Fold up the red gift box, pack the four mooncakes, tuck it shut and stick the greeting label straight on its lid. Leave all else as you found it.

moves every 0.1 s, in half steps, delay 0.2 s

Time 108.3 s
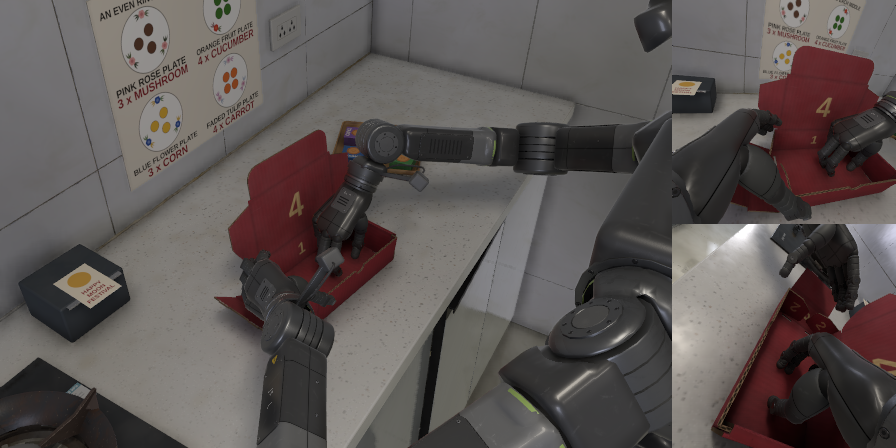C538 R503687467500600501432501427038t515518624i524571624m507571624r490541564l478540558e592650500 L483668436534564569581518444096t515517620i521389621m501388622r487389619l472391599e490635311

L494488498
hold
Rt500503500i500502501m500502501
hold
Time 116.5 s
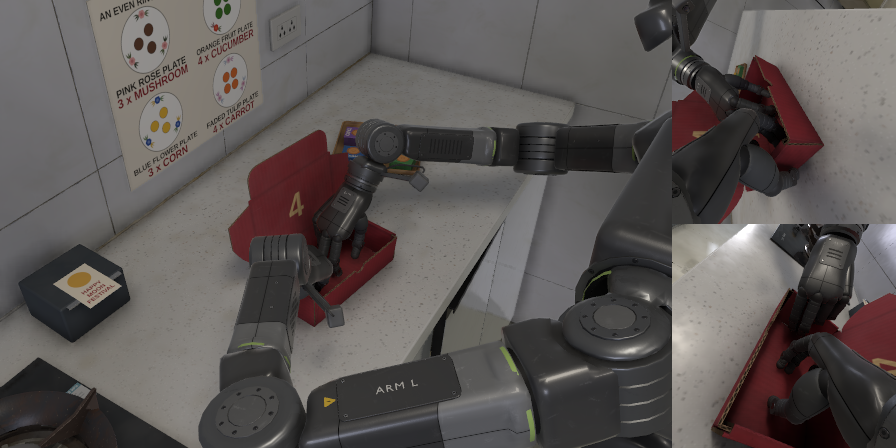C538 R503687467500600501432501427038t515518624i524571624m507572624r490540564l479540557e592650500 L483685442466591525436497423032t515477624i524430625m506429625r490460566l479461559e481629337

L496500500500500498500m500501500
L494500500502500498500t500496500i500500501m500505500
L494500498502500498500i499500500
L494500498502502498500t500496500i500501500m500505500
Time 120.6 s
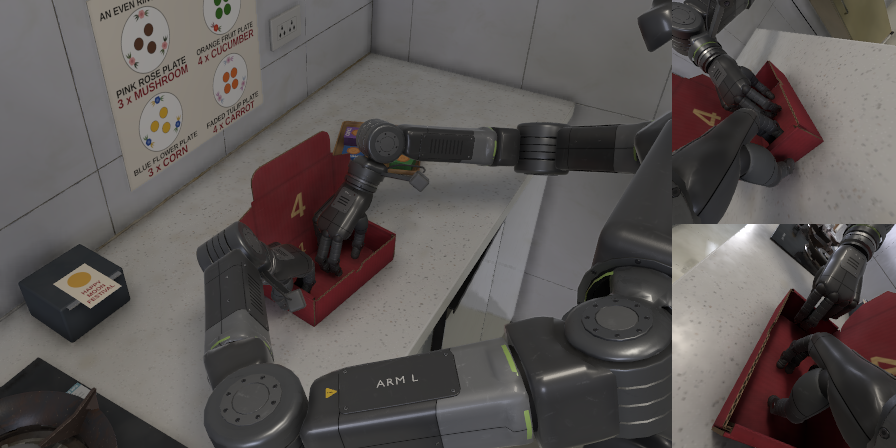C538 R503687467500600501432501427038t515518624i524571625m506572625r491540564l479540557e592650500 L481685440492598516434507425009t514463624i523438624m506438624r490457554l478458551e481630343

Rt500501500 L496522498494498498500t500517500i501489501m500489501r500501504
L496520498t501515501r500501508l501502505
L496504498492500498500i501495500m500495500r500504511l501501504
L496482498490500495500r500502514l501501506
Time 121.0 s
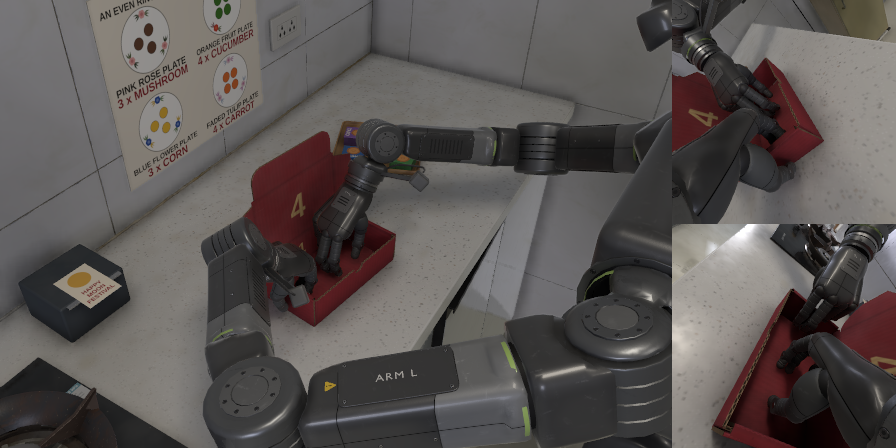C538 R503687467500600501432501427038t515518624i524571625m506572625r490540564l478540558e592650500 L481685441490599514435504424031t514475624i523429625m506429625r490458555l477459551e480629344

L498450504490500491500e493470512
L498422504493498490500l501501503e491458512
L497416490495496488500r500500499
L494424470497490486500l500500501
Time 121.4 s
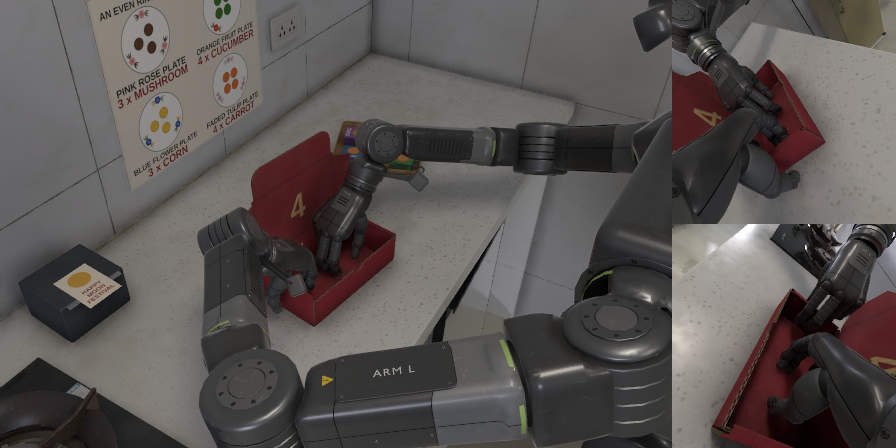C538 R503687467500600501432501427039t515518624i524571624m506572624r490540564l478540558e592650500 L480680440493599509435503424039t515481624i524426625m506426625r490460568l478460558e480626345

L491446441501480486500r500500498l500500501
Rt500502500 L489468417505474488500r500500498
L486478405507472488500e521490381
L487480411507472490500
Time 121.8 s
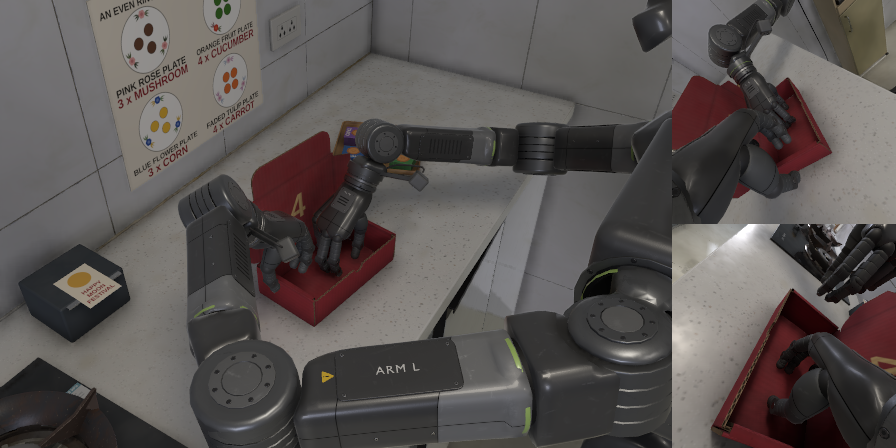C538 R503687467500600501432501427039t515518624i524571625m506572625r490540564l478540558e592650500 L480664431502600508443508418039t515481624i524426625m506426625r490460567l479461559e480620332

Rt500503500 L491488445504482494500
L497498482
L500500504498500498500
L498500506
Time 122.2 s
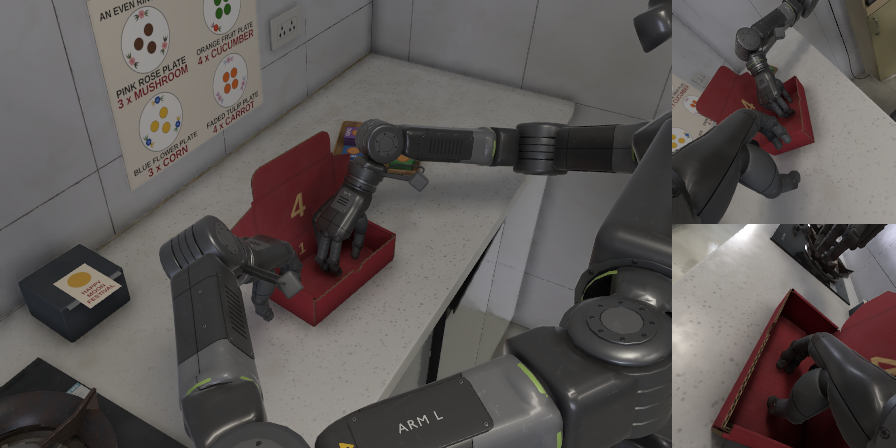C538 R503687467500600501432501427039t515518624i524571624m506572625r490540564l478540558e592650500 L478661416505599513457514411039t515481624i524426625m506426625r490460566l479461560e484618317

hold
R506508504t500501501i500504501m500504501
R506466504t500494501i500511501m500510501l500499500
R506424504t500486501i500517501m500516501r500500501l500499501
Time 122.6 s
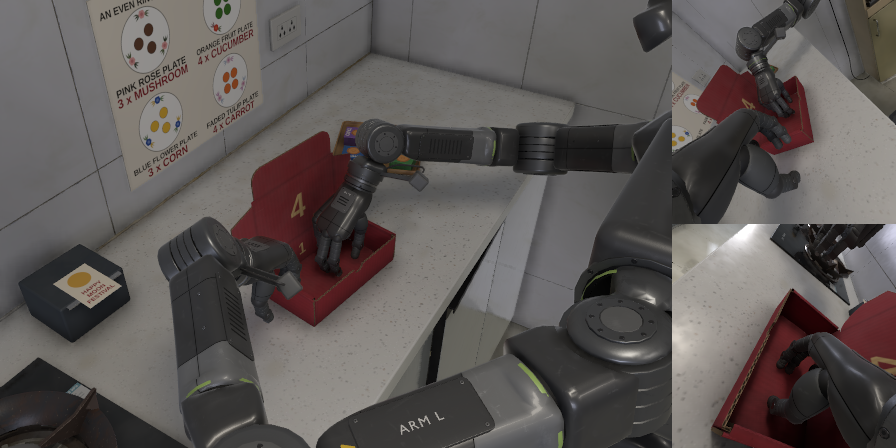C538 R503687467501600501432501427039t515518624i524571625m506572625r490540564l478540558e592650500 L478661417506599512457514411039t515481624i524426625m506426625r490460566l479461560e484618317

R506392506t500485500i500515500m500515500r500500502e491448521
R525400518t500490499
R552426541 L506498498
R569454560500500502500
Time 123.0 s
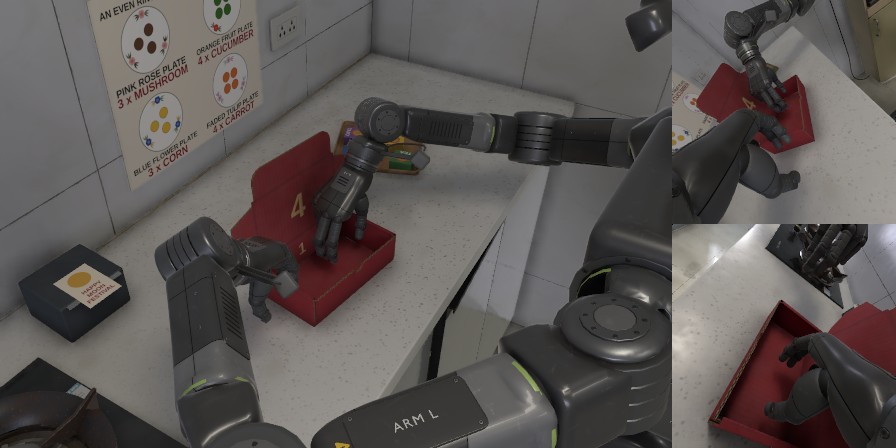C538 R504672469501600501432502427069t515505625i524589626m506589626r491540566l478539559e591641504 L477661417506599512457514411039t515481624i524426625m506426625r490460566l479461560e484618317

R576470573502498502500i500501500
R576478579504496506500
R571482582505492510500
R567486586509488515500
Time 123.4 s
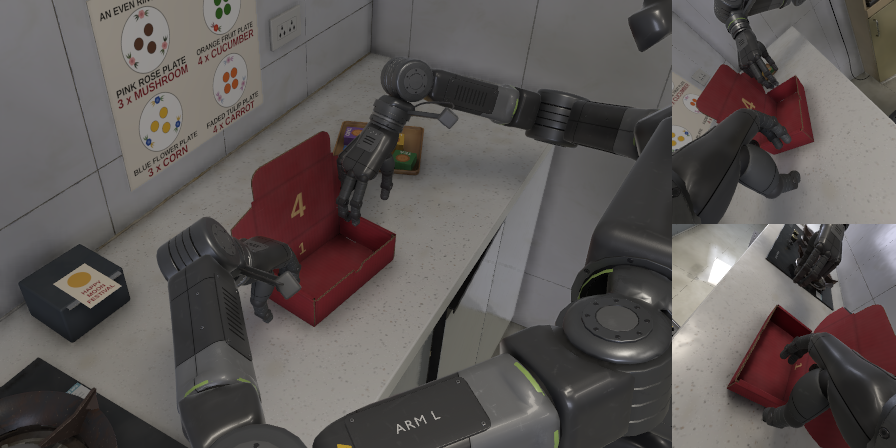C538 R518663481500600503432502427073t515503624i524591625m506591625r491540566l478539559e606638511 L478661417506599512457514411039t515481624i524426625m506426625r490460566l479461560e484618317

R559488590513486519500
R549492593515486521500
R540496597515484525500
R531502594514482527500
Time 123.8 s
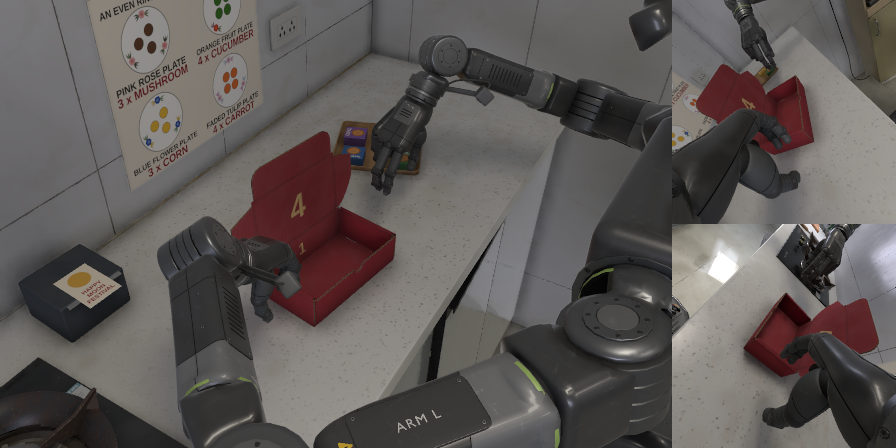C538 R530660500487599509438499421074t515503624i524591625m506591625r491540566l478539559e623636514 L478661417506599512457514411039t515481624i524426625m506426625r490460566l479461560e484618317

R523506591516482527500e540494500
R517508589518482527500
R515510589518480527500
R510508569515484521500
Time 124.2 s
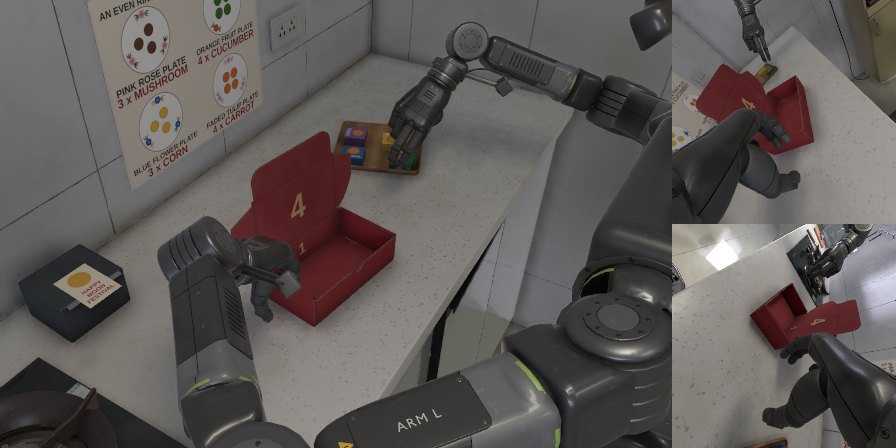C538 R535660520467593517449497414074t515503624i524591625m506591625r491540566l478539559e632635514 L478661417506599512457514411039t515481624i524426625m506426625r490460566l479461560e484618317

R506504534
R502498506504498504500
hold
hold
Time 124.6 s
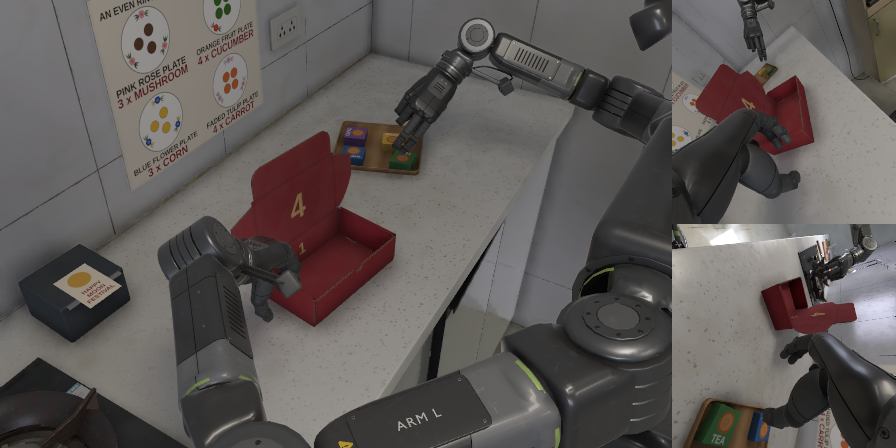C538 R536662532454587520457499410074t515503624i524591625m506591625r491540566l478539559e633636514 L478661417506599512457514411039t515481624i524426625m506426625r490460566l479461560e484618317

hold
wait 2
R502498496
hold
hold
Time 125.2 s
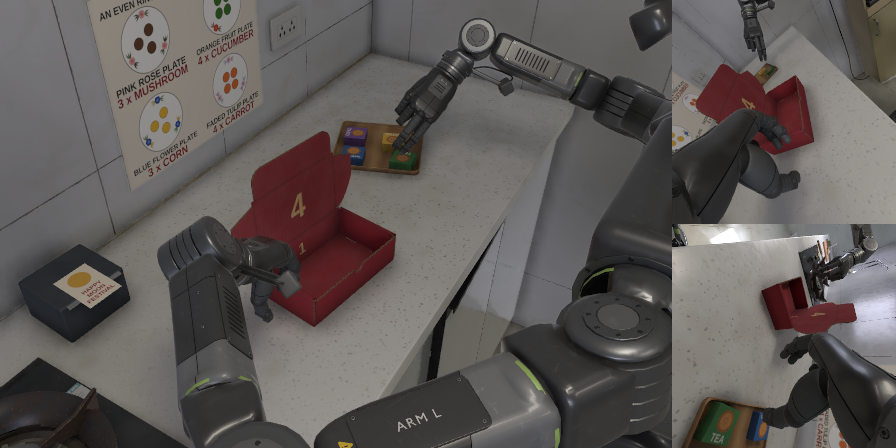C538 R536661532454586521457499410074t515503624i524591625m506591625r491540566l478539559e633636514 L478661417506599512457514411039t515481624i524426625m506426625r490460566l479461560e484618317

hold
Rt500499500i499501500m500499500
Rt500496500i497505500m499487497
Rt500491500i495509500m498465482
Rt500488499i493512498m499459463
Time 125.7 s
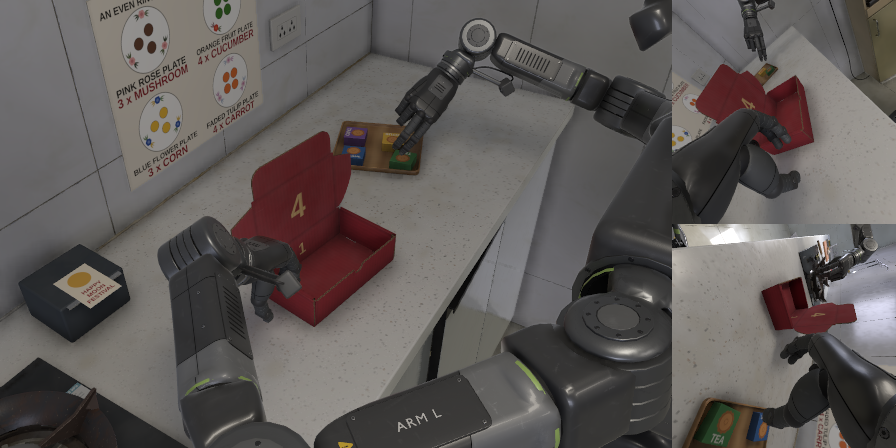C538 R536661532454586521457499410074t515502624i523592626m506590625r491540566l478539559e633636514 L478661417506599512457514411039t515481624i524426625m506426625r490460566l479461560e484618317

Rt500490499i494509498m501470455
hold
hold
Rm500499496
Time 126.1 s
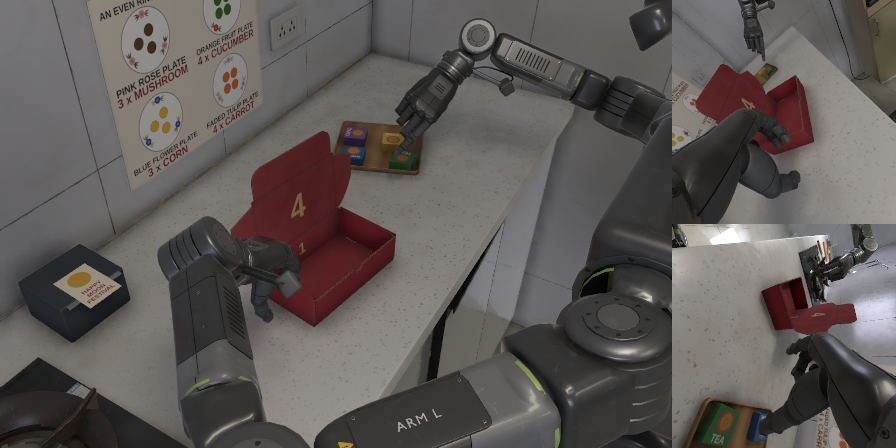C538 R536661532454586521457499410072t515489623i516606624m506545582r491540566l478539559e633636514 L478661417506599512457514411039t515481624i524426625m506426625r490460566l479461560e484618317

hold
R503504510500498502500t500505501i500495502
R506514530504496506500t500510501i500489502
R507522547506494508500t500512501i500489502
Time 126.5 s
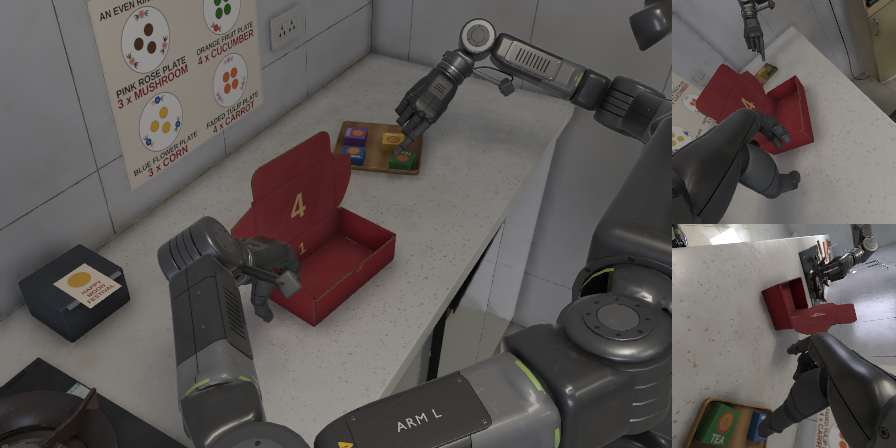C538 R536662532454586521457499410071t515488623i515606624m506543574r491540566l478539559e633636514 L478661417506599512457514411039t515481624i524426625m506426625r490460566l479461560e484618317

R509524551506492508500t500512500i500488500
R507526547506492508500t500504501i500496501r500500499
R506530542506494506500t501515500i501485500m500500497r500500497l501501498
R504536532504496504500t500502500i500498500m501500500r499500500l501500500
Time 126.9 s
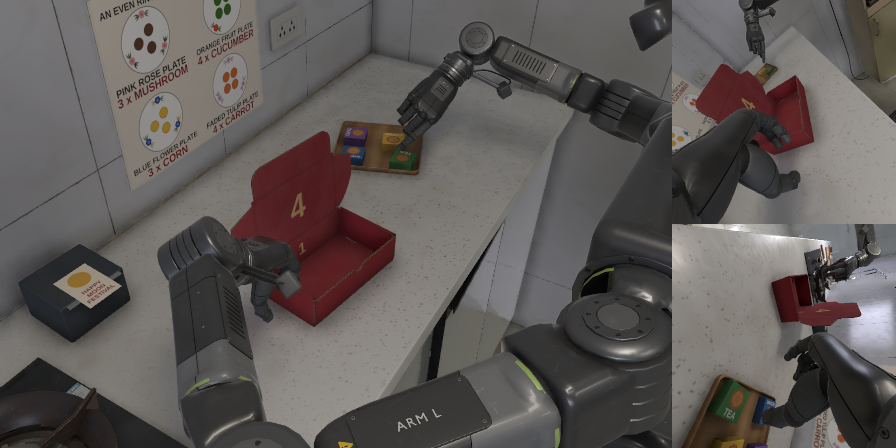C538 R538666541448583521462499408049t515503624i515591626m506543574r491540566l478539559e631638513 L478661417506599512457514411039t515481624i524426625m506426625r490460566l479461560e484618317

R504538526i500502499m500500501
R503532516i500505499
R502516508
hold
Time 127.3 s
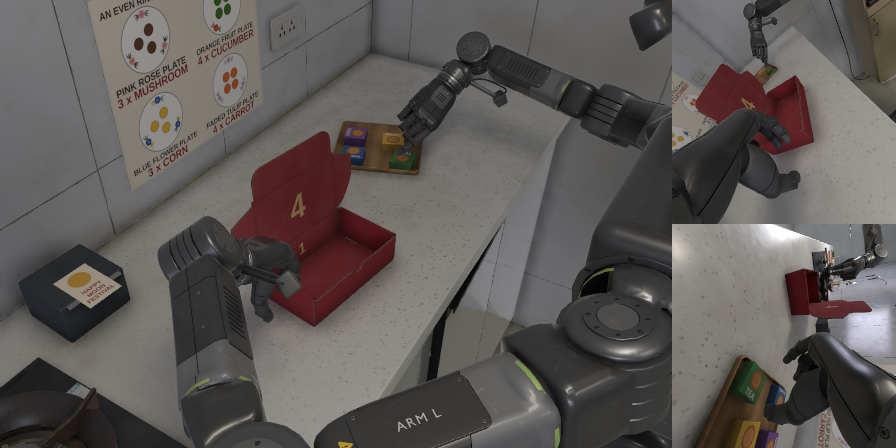C538 R538675549445581521464500407045t515506625i515588626m506543574r490540566l479539559e627640512 L478661417506599512457514411039t515481624i524426625m506426625r490460566l479461560e484618317

hold
Ri499500500
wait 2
R502496498
R500494498
hold
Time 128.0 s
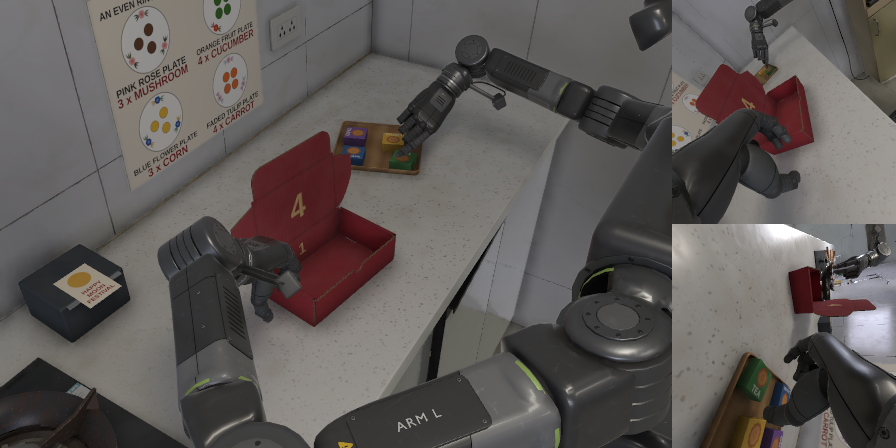C538 R538676549445581521464500407046t515505625i515588625m506543574r490540566l479539559e627640512 L478661417506599512457514411039t515481624i524426625m506426625r490460566l479461560e484618317

hold
R502498498
hold
R502500498t500501500i500497500
R500514498t500504500i500495500
R500530498i500495500
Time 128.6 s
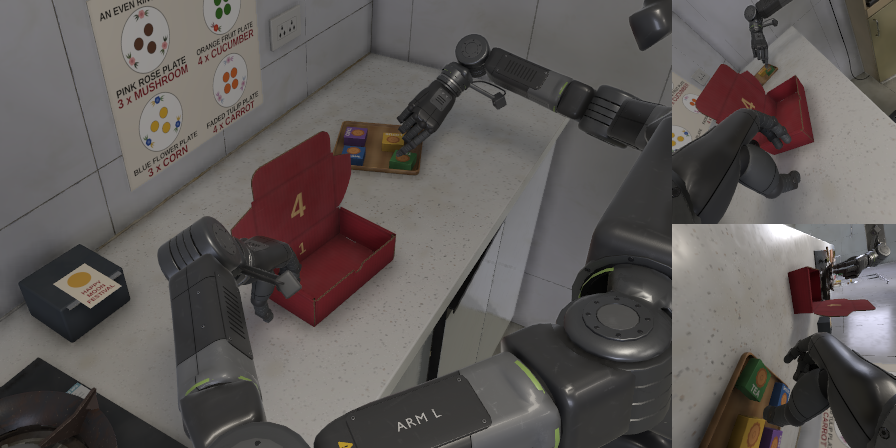C538 R538675549445581521464500407045t515505625i515587625m506543574r490540566l479539559e627640512 L478661417506599512457514411039t515481624i524426625m506426625r490460566l479461560e484618317

R500538498i500495500
R502536500t500503500i500495500
R502528500t500503500i500495500
R502516498t500503500i500495500
